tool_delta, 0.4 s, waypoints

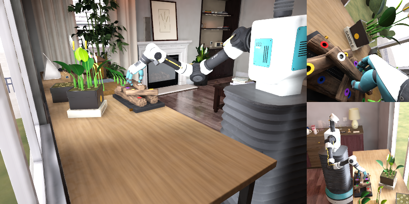R -118 258 1140, -13 94 33, -91 2 -42, 35, tips 15 21 124, 21 71 125, 4 71 125, -13 66 122, -28 66 110. Base. Camera 383, -1 32 95, 100 2 0

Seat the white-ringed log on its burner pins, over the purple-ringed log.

R496500489499501499541t500477500i500523500m500521500r500525500l500529497 B500500500
